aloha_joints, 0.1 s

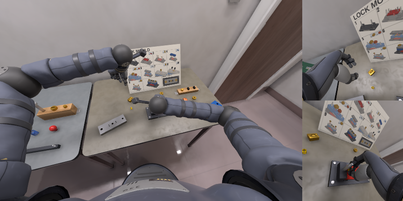R joints 55 26 -75 119 18 -107 90, 482 -64 63, 9 -1 -100, 96 -27 8, 1, tips 15 38 124, 24 56 126, 6 53 125, -10 43 56, -22 42 51. L joints 93 27 -88 99 57 -102 102, 581 118 193, 0 0 -100, -82 -57 0, 24, tips 15 -27 125, 24 -66 125, 6 -66 125, -10 -40 66, -22 -39 59. Torso joints 599. Camera 126 -6 565, 63 -5 -77, -7 -100 0
[1.615, 0.478, -1.539, 1.733, 0.988, -1.784, 1.781, 0.25, 0.015, -0.027, 0.125, 0.024, -0.066, 0.125, 0.006, -0.066, 0.125, -0.010, -0.040, 0.066, -0.022, -0.039, 0.059, 0.956, 0.449, -1.311, 2.084, 0.314, -1.864, 1.579, 0.01, 0.015, 0.038, 0.124, 0.024, 0.056, 0.126, 0.006, 0.053, 0.125, -0.010, 0.043, 0.056, -0.022, 0.042, 0.051, 0.599]

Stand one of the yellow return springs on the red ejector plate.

[1.615, 0.477, -1.539, 1.733, 0.988, -1.784, 1.781, 0.25, 0.015, -0.027, 0.125, 0.024, -0.066, 0.126, 0.006, -0.067, 0.125, -0.010, -0.040, 0.066, -0.021, -0.039, 0.060, 0.947, 0.454, -1.316, 2.080, 0.305, -1.851, 1.581, 0.00, 0.018, 0.049, 0.121, 0.022, 0.047, 0.122, 0.006, 0.051, 0.123, -0.010, 0.043, 0.056, -0.021, 0.041, 0.051, 0.599]
